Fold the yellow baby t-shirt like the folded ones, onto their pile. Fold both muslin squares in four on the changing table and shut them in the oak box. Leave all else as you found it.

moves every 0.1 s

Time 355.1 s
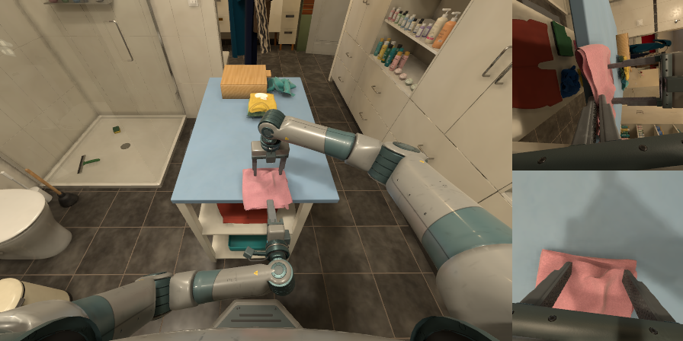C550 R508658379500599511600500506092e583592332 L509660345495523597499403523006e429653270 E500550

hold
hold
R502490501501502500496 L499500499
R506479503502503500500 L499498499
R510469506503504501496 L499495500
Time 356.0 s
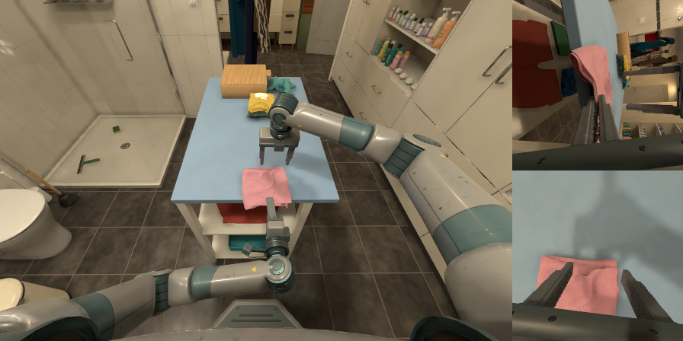C550 R515644382497599516600503499088e590586331 L508655346496526596500403526006e429652271 E500550

R529473508506503506500 L497476503497503500500e496495511
R531474507506503507500 L496473504497503500500e496494513
R530474506506502506504 L495471505496503500500e496494514
R529475505506501504500 L492468507496504500500e493492518
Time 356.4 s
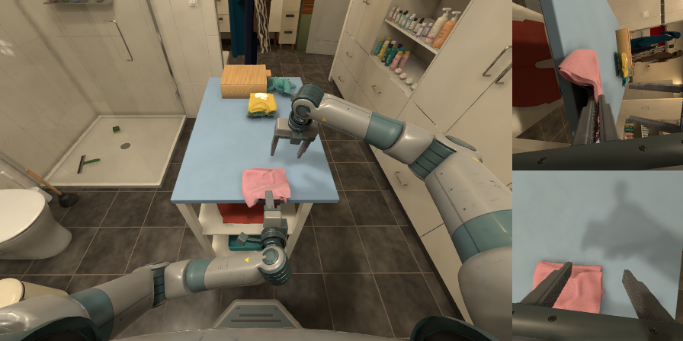C550 R525636385490597523599511497092e603583327 L507646347499530595501405530006e427651275 E500550

R527475503506499502500 L490466509495505500500e489490521
R525475501506499500500 L487463510495507500500e486487524
R524475500506498499504 L485461512495508500500e484484526
R522475498506498499500 L484460512495508500500e484483528
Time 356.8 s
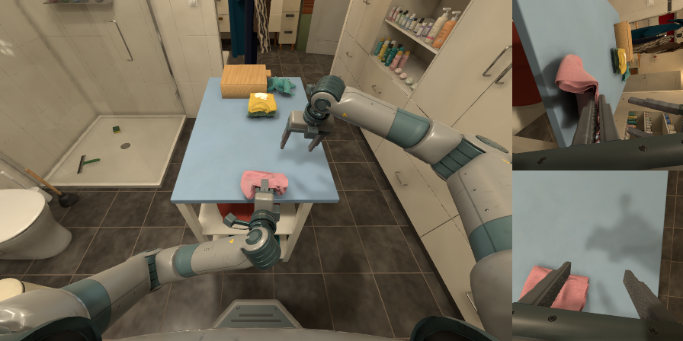C550 R534628385489595530599511499096e612580323 L503634351507537593503407536006e423647283 E500550

R520474497506498499500 L484460513495508500500e484481529
R517474495505499499500 L482459513495508501500e482478531
R513474493504499498503 L481459514495509501500
R510475491504499497500 L479460515495509501500
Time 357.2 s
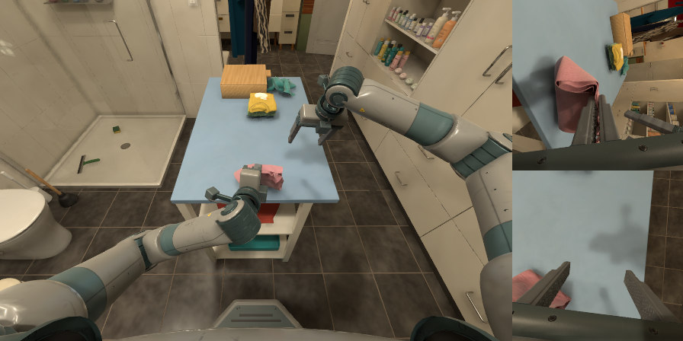C550 R540619384490593536599510502099e618575320 L497621356516542589508409542006e416640293 E500550

R508475490504499497500 L478460516495509501500
R506476490504499497500 L476460515495509501500
R505476490504499497500 L476459514496510501500
R503479489503500497500 L474458511496509501500
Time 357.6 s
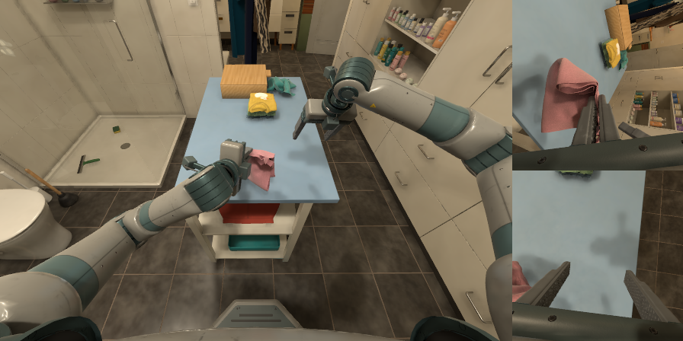C550 R543612381492592540600507503099e621572318 L490609361524547585513412545006e408630302 E500550

R501480489503501497504 L473458508496509501500
R499482489502501497500 L472457506496508502500
R498483489502501496500 L471458504496508502500
R497484489502501496500 L471457504497508502500
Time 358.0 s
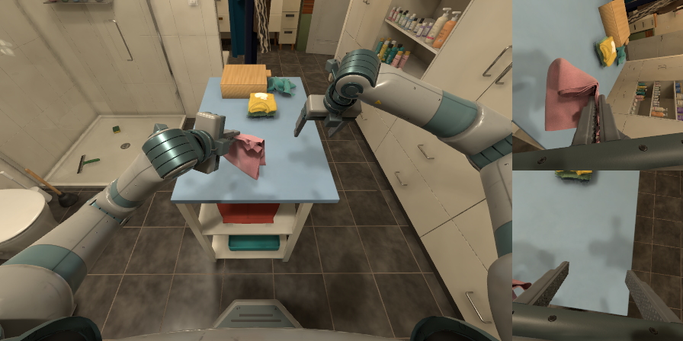C550 R543606378496590542600504502103e621568319 L481595364531552580520414548006e398617310 E500550

R497485489502502496500 L472460503497508501500
R497489492 L480471502
L489484500
R500498498
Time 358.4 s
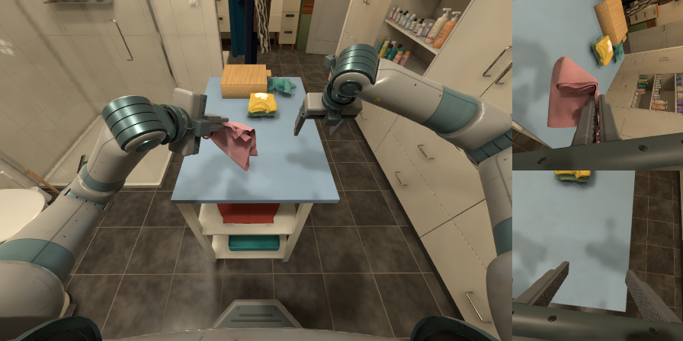C550 R542602375500590544600500501103e620566321 L474585365536554576524416548006e390608313 E500550

hold
hold
hold
hold
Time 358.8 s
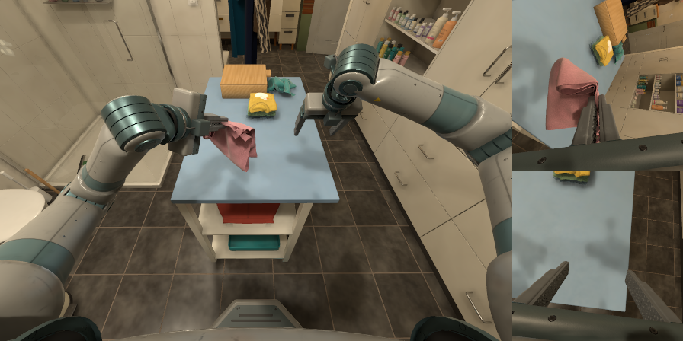C550 R542602375500590544600500501103e620566321 L474584365536554576524416548006e390607313 E500550

hold
hold
hold
hold
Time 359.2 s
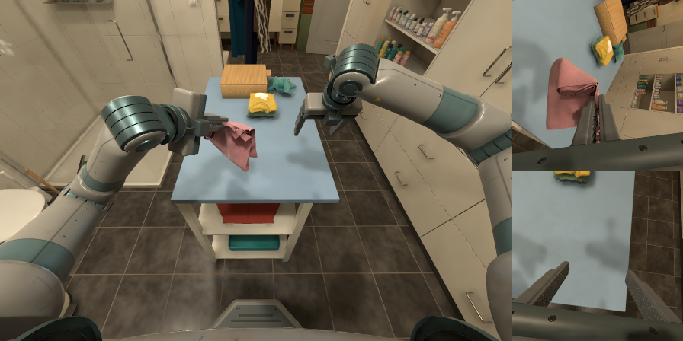C550 R542602375500590544600500501103e620566321 L474585365536554576524416548006e390607313 E500550

hold
hold
hold
hold
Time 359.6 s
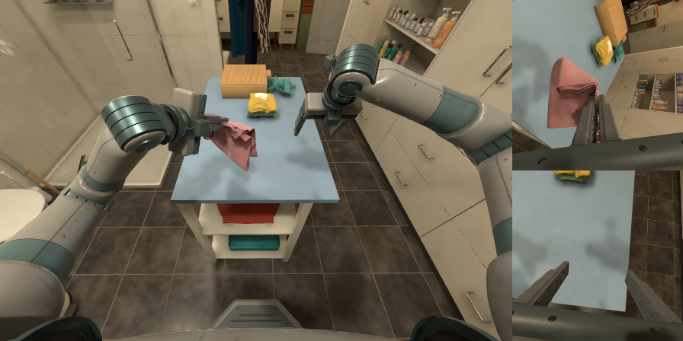C550 R542602375500590544600500501103e620566321 L474585365536554576524416548006e390607313 E500550

hold
B500499501
B500496503
B500491507
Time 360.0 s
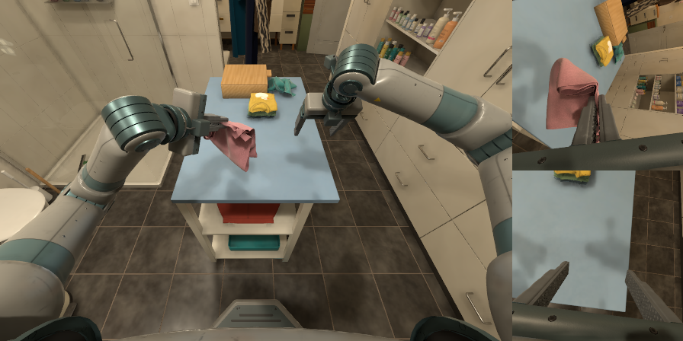C550 R542602375500590544600500501103e620566321 L474585365536554576524416548006e390608313 E500550

B500486512
B500481516
B500476520
B501472523
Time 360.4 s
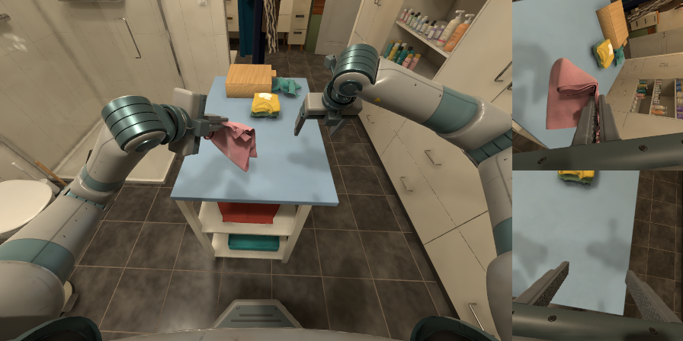C550 R542602375500590544600500501103e620566321 L474585365536554576524416548006e390608313 E500550

B501468527
B501463531
B501458535
B502454538
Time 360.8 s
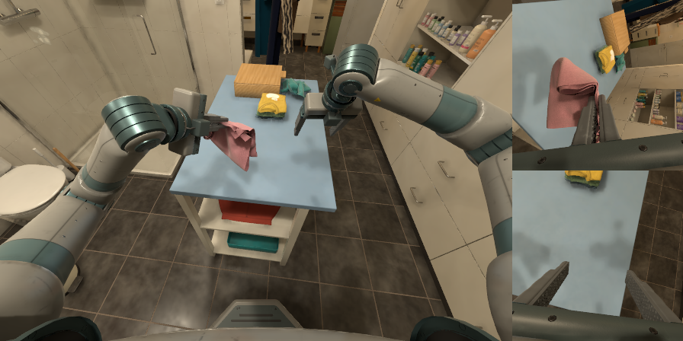C550 R542602375500590544600500501103e619566319 L474585365536554576524416548006e389608315 E500550

B502451541
B502447545
B502444548
B503440550
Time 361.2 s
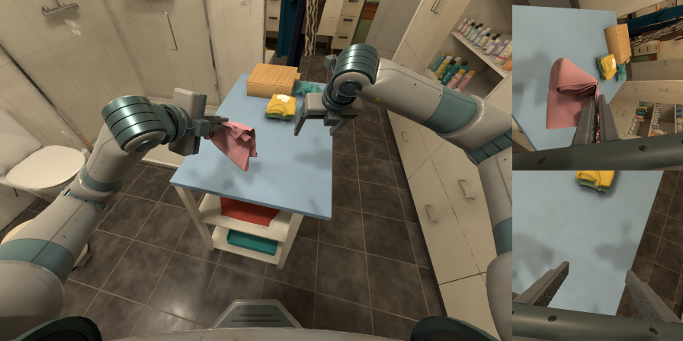C550 R542602375500590544600500501103e619566319 L474585365536554576524416548006e389608315 E500550

B503437553
B504434556
B504431558
L500499499499500500500 B504429559
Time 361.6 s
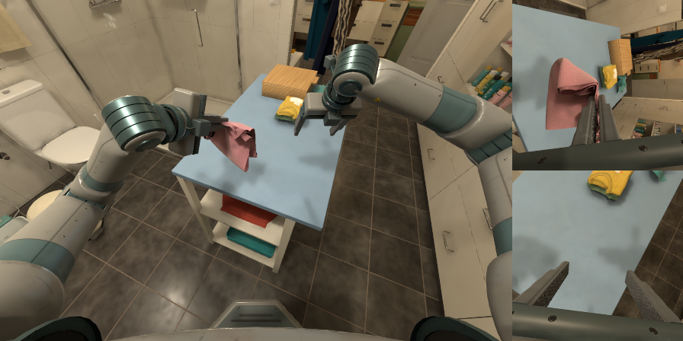C550 R542602376500590544600500501103e618566319 L474585365536554576524416548006e388608316 E500550

B504427561
B504425563
B504423565
B504422566
